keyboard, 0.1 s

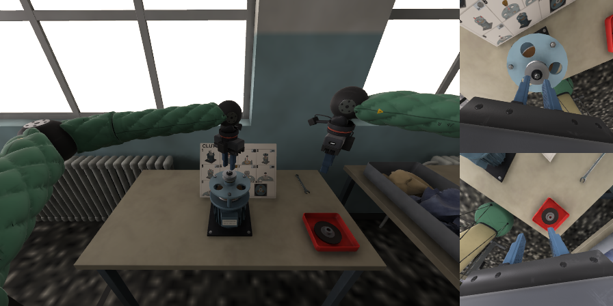R 326 334 479, 0 100 0, 64 0 77, 46. L -4 391 566, 0 100 0, 76 0 -65, 26. Base. Head 0 30. Camera 705, 0 51 86, 100 0 0

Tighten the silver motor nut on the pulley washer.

L> a19 r13 s11 q8 z37
